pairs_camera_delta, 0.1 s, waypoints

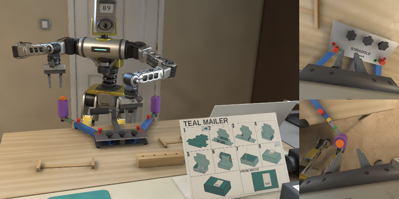R -526 -77 1813, -3 96 27, -93 8 -36, 46. L -95 104 1621, -3 96 28, -95 6 -32, 30. Base. Camera 670, 4 -96 -28

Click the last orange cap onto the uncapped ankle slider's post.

R: position x=-59 y=-8 z=+13 rotation rx=-0.3 ry=+7.7 rz=+2.3 | L: position x=+50 y=-5 z=+20 rotation rx=+0.1 ry=-0.5 rz=+0.0 grip=+7 | base forward=+0 left=+0 turn_left=+0.0
